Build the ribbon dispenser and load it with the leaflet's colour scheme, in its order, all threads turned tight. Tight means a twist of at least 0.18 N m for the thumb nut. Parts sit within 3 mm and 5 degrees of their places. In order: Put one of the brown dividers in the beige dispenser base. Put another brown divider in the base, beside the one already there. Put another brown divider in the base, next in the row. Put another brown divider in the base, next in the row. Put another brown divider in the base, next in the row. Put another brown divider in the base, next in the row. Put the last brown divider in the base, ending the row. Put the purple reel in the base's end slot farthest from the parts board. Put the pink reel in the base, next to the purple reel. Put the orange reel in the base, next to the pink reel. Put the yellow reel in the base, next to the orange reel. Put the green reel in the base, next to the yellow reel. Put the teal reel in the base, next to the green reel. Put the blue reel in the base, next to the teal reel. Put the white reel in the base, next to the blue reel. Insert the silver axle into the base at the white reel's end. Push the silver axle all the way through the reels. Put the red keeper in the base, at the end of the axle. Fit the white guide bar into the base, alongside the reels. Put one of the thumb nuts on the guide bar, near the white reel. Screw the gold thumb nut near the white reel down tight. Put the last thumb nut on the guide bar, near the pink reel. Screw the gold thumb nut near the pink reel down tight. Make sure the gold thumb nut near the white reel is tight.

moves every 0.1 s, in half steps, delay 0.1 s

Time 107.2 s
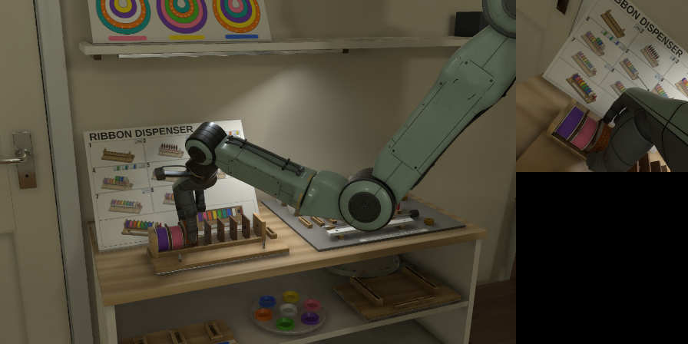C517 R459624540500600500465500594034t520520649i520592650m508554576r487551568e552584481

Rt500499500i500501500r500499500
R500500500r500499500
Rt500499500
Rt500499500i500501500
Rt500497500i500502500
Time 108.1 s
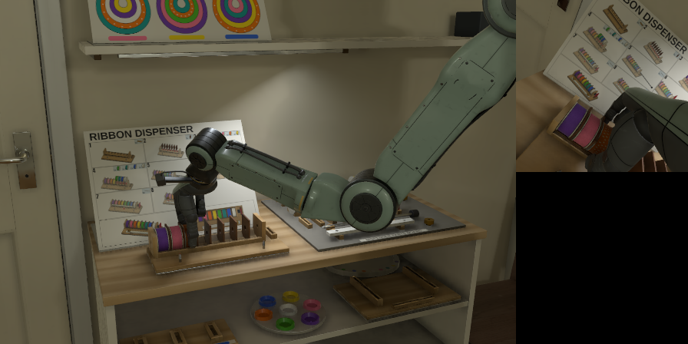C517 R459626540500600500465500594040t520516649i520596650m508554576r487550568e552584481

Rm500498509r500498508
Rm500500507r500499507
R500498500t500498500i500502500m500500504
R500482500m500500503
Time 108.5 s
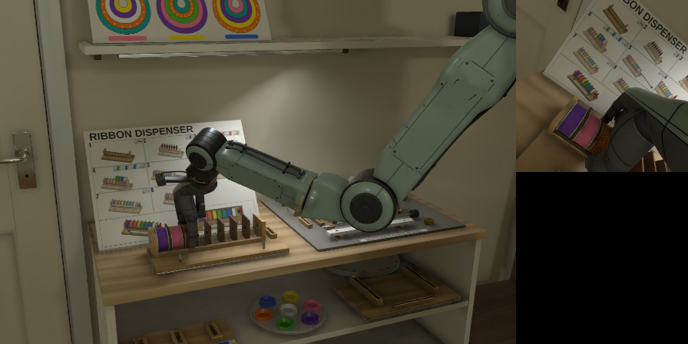C517 R459626540500600500465500594039t520516649i520596650m508552588r487548578e552584481

R500464500
R500450500r500500501
R505446502
R525456516
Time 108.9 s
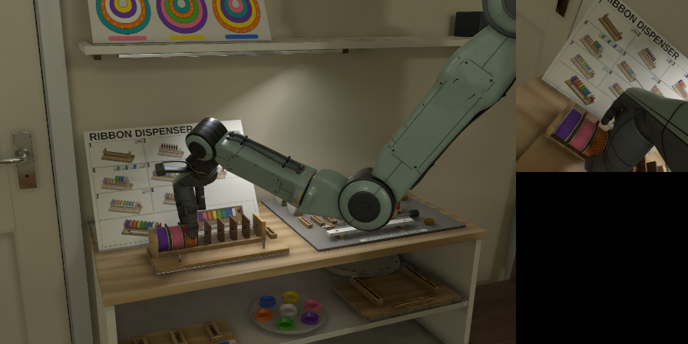C517 R459617540499600500465500594041t520514649i520598650m508552590r487548579e551583481

R548470531
R569484544
R582494552
R589502553
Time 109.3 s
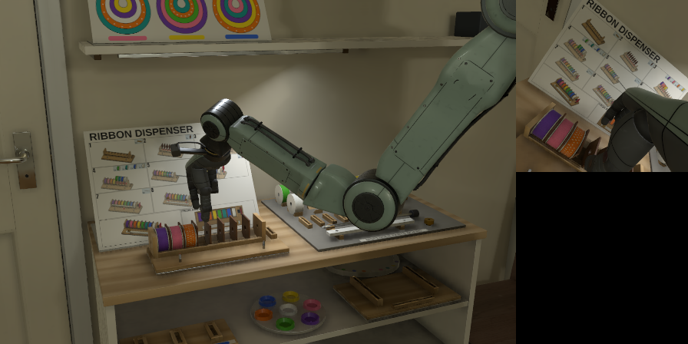C517 R471611547499600500465500594042t520514649i520598650m508552590r487548580e558587484

R589504553
R587504554
R588504556
R590504555
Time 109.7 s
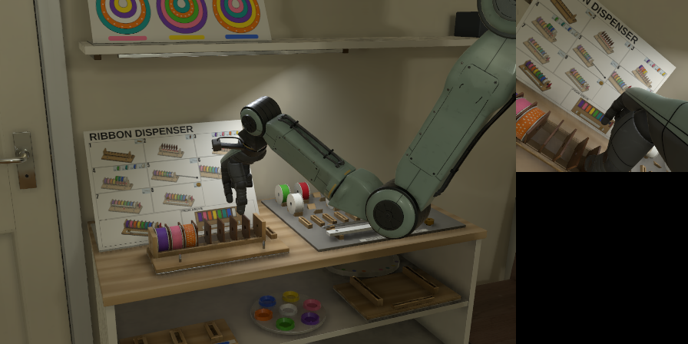C517 R491612559499600500465500594042t520514649i520598650m508552590r487548580e570591486

R589504553
R586504557502502499500
R585504559
R582504563
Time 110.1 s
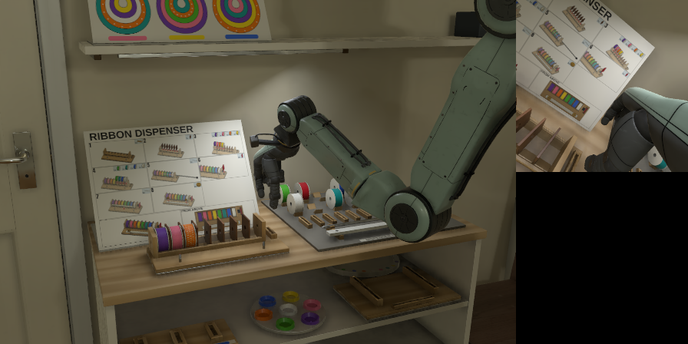C517 R511613572499600500465500594042t520514649i520598650m508552590r487548580e578593487

R581504565
R578504569
R573502573
R569502578
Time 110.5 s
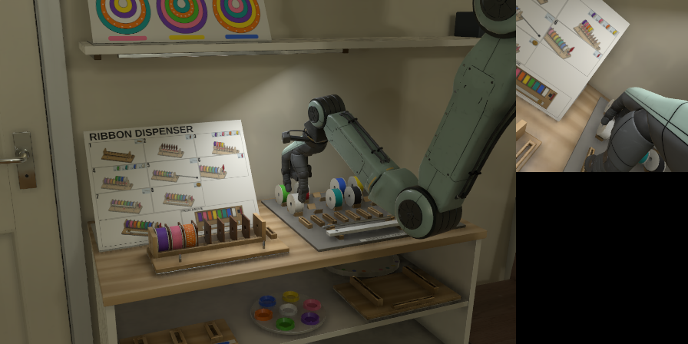C517 R527614585500600500465500594042t520514649i520598650m508552590r487548580e582592491

R567504579
R565504580
R565502580
R565500580
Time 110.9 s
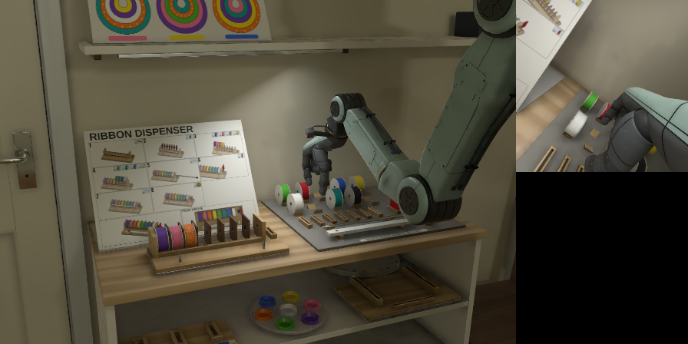C517 R544614605500600500465500594042t520514649i520598650m508552590r487548580e586588504

R566502582
R566502582
R565502580
R563502581
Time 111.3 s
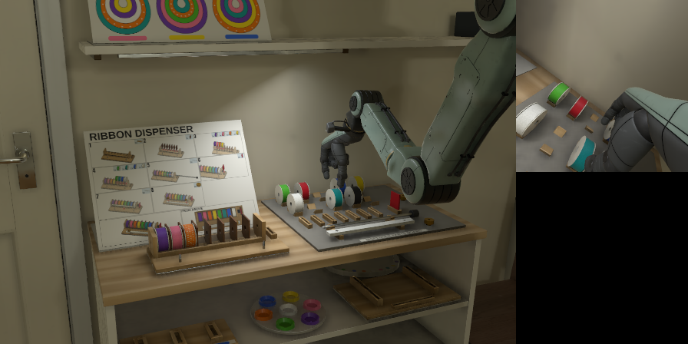C517 R557615621500600500465500594042t520514649i520598650m508552590r487548580e589583514

R563502581
R558502572
R552502562
R537500546
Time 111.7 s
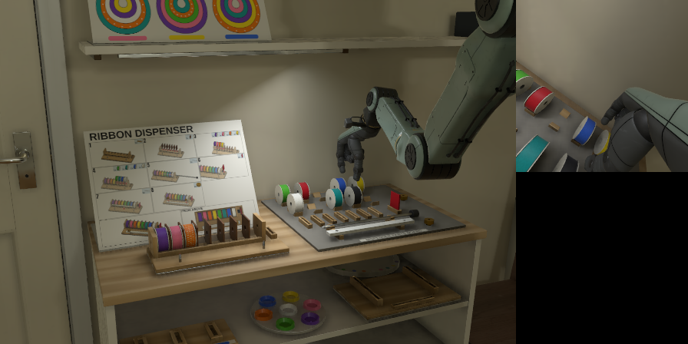C517 R572616640500600500465500594042t520514649i520598650m508552590r487548580e595572530

R522498528
R507500512
hold
R497500499
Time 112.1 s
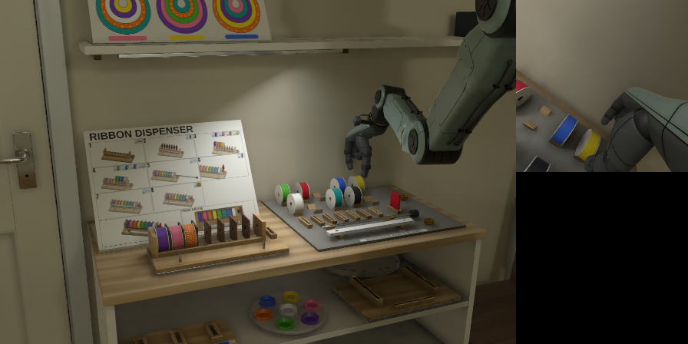C517 R577616645500600500466500594042t520514649i520598650m508552590r487548580e597569533

hold
R499502498t500501500i500499500
R500514500t500504500i500497500m500500499r500500499
R500528500t500501500i500499500m500501500r500501500
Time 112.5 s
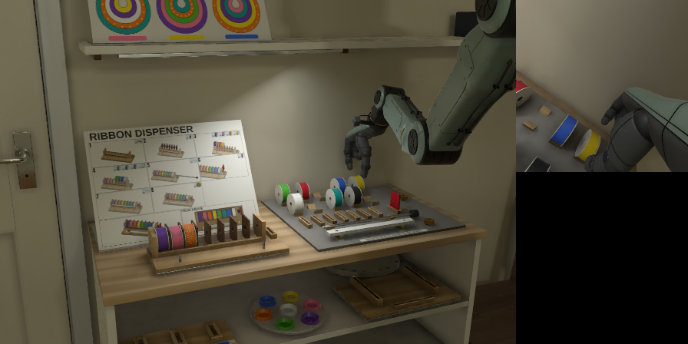C517 R576616645500600501466499594041t520515649i520597650m508552590r487548580e597569533

R498540501
R498548501t500501500i500498500m500500501r500500501
R500540500t500505500i500495500
R500526500
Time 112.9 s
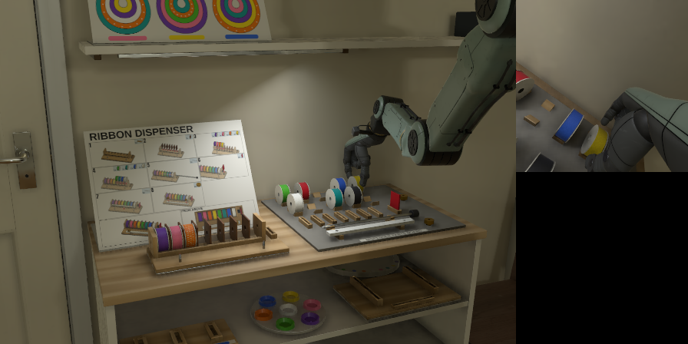C517 R576624645500600500466500594039t520516649i520596650m508553590r487549580e597569533

R500512500t500504500i500494500
Rt500503500i500496500m500500499r500500499
Rt501508499i501492499m500500497r500500497
Rt501513498i501488498m500499496r500500496
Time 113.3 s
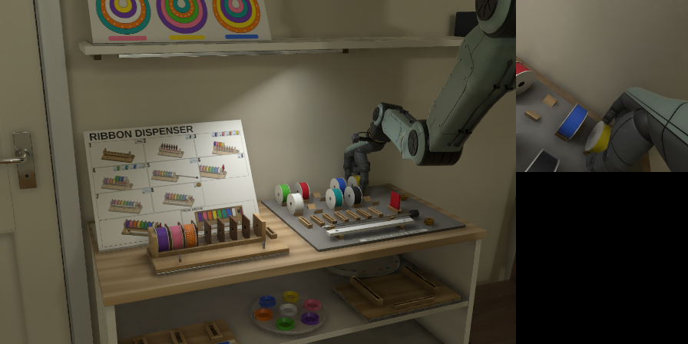C517 R576628645500600501466499594035t519518649i519592650m508552590r487548580e597569532

Ri502488498m500500496r500500496
R500494500t501514498i502486498m500500496r500500496
R500482500m500500496r500500497
R500458500i501486498m500500496r500500497
